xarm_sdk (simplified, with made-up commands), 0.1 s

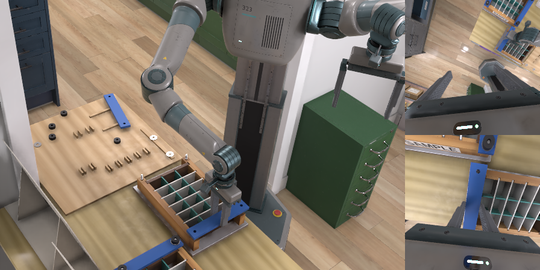R 651 30 959, -1 1 -100, -59 -81 0, 41. L 576 360 1453, 0 0 -100, 0 -100 0, 128. Base. Camera 1837 225 2320, -74 -17 -65, -28 96 7
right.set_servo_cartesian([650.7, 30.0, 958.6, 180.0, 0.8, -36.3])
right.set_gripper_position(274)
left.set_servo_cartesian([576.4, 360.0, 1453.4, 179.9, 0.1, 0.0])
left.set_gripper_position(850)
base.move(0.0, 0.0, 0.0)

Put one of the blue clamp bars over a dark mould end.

right.set_servo_cartesian([651.2, 30.2, 954.4, 180.2, 0.7, -36.3])
right.set_gripper_position(207)
left.set_servo_cartesian([576.3, 359.9, 1453.4, 179.9, 0.2, 0.0])
base.move(0.0, -0.1, 0.0)
